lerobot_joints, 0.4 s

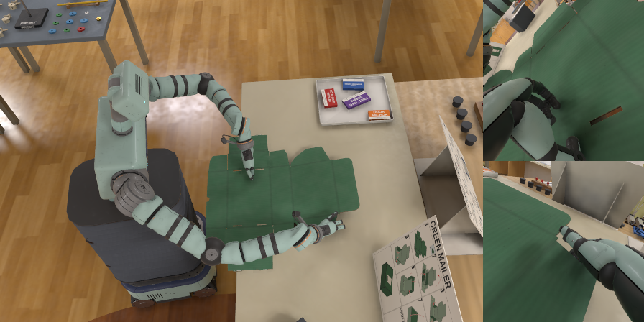R joints 56 46 -21 55 90 -56 21, 714 -319 15, 10 46 -88, 100 -4 9, 0, tips 54 81 67, 19 68 88, 4 70 93. L joints 70 38 -62 100 92 -66 5, 476 -18 0, 0 0 -100, -14 99 0, 27, tips 12 -12 90, 13 -68 91, 5 -36 62. Torso joints 165. Base. Camera 463 -1076 1519, 0 59 -80, 98 -14 -11
{"right_j1.pos": 56.2, "right_j2.pos": 45.7, "right_j3.pos": -20.6, "right_j4.pos": 55.5, "right_j5.pos": 89.8, "right_j6.pos": -56.3, "right_j7.pos": 21.0, "right_grip.pos": 0, "right_thumb_x.pos": 54.2, "right_thumb_y.pos": 80.7, "right_thumb_z.pos": 67.3, "right_index_x.pos": 19.5, "right_index_y.pos": 67.5, "right_index_z.pos": 87.9, "right_middle_x.pos": 4.2, "right_middle_y.pos": 70.4, "right_middle_z.pos": 92.9, "left_j1.pos": 70.0, "left_j2.pos": 38.2, "left_j3.pos": -61.8, "left_j4.pos": 99.8, "left_j5.pos": 92.4, "left_j6.pos": -65.7, "left_j7.pos": 5.1, "left_grip.pos": 34, "left_thumb_x.pos": 12.4, "left_thumb_y.pos": -12.0, "left_thumb_z.pos": 90.2, "left_index_x.pos": 13.0, "left_index_y.pos": -67.5, "left_index_z.pos": 90.6, "left_middle_x.pos": 4.9, "left_middle_y.pos": -36.4, "left_middle_z.pos": 62.1, "t1.pos": 164.9, "forward.pos": 0.0, "left.pos": 0.0, "turn_left.pos": 0.0}

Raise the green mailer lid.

{"right_j1.pos": 54.3, "right_j2.pos": 52.2, "right_j3.pos": -21.0, "right_j4.pos": 68.7, "right_j5.pos": 89.1, "right_j6.pos": -61.4, "right_j7.pos": 34.7, "right_grip.pos": 0, "right_thumb_x.pos": 54.2, "right_thumb_y.pos": 80.7, "right_thumb_z.pos": 67.3, "right_index_x.pos": 19.6, "right_index_y.pos": 67.8, "right_index_z.pos": 87.8, "right_middle_x.pos": 4.2, "right_middle_y.pos": 70.3, "right_middle_z.pos": 92.9, "left_j1.pos": 69.2, "left_j2.pos": 37.7, "left_j3.pos": -62.1, "left_j4.pos": 98.9, "left_j5.pos": 91.8, "left_j6.pos": -65.2, "left_j7.pos": 4.1, "left_grip.pos": 35, "left_thumb_x.pos": 13.4, "left_thumb_y.pos": -11.1, "left_thumb_z.pos": 91.1, "left_index_x.pos": 13.1, "left_index_y.pos": -66.5, "left_index_z.pos": 92.6, "left_middle_x.pos": 5.2, "left_middle_y.pos": -36.6, "left_middle_z.pos": 62.9, "t1.pos": 164.5, "forward.pos": -0.2, "left.pos": 0.0, "turn_left.pos": 0.0}
